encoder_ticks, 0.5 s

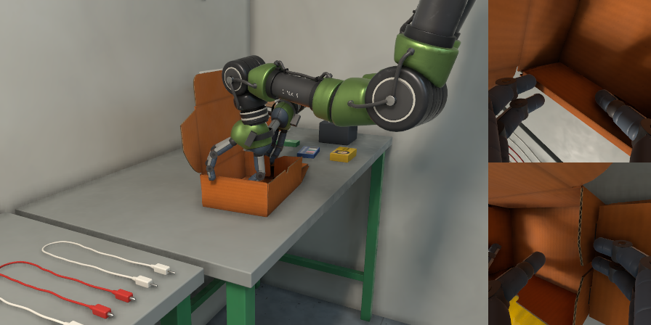R joints 6 14 69 72 -94 67, 558 -85 74, 15 56 -82, 21 -83 -52, 52, tips 0 -36 146, 12 34 146, -12 32 146. L joints -13 8 91 8 -109 37, 539 138 71, 42 17 -89, -82 -35 -46, 60, tips 0 37 145, 12 -44 146, -12 -35 147. Torso joints 710. Base. Camera 39 954 387, 47 -84 -28, -87 -49 -1
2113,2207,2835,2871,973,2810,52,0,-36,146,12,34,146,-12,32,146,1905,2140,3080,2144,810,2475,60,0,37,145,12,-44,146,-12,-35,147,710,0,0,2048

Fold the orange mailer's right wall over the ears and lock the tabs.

1988,2091,3030,2627,1219,2852,52,0,-36,146,12,34,146,-12,34,146,1915,2164,3015,2160,800,2464,45,0,37,145,12,0,138,-12,-36,147,708,0,0,2048
